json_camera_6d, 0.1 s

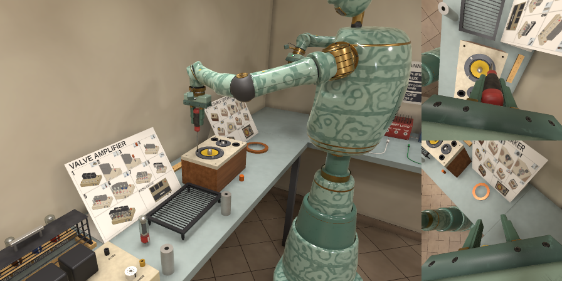R 446 -381 1742, -41 89 19, -39 -36 85, 40. L -57 -81 1290, -2 92 40, -87 -21 44, 29. Base. Camera 735, 0 -92 -40
{"right": {"position": [0.446, -0.381, 1.742], "rotation": [-0.824, -0.274, -0.496, -0.391, -0.357, 0.848], "gripper": 0.040}, "left": {"position": [-0.057, -0.081, 1.290], "rotation": [-0.489, 0.339, -0.803, -0.872, -0.207, 0.444], "gripper": 0.029}, "base": [0.000, 0.000, 0.000]}

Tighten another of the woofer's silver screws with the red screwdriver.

{"right": {"position": [0.446, -0.381, 1.742], "rotation": [-0.824, -0.274, -0.496, -0.391, -0.357, 0.848], "gripper": 0.040}, "left": {"position": [-0.057, -0.082, 1.290], "rotation": [0.008, 0.399, -0.917, -1.000, -0.010, -0.013], "gripper": 0.000}, "base": [0.000, 0.000, 0.000]}
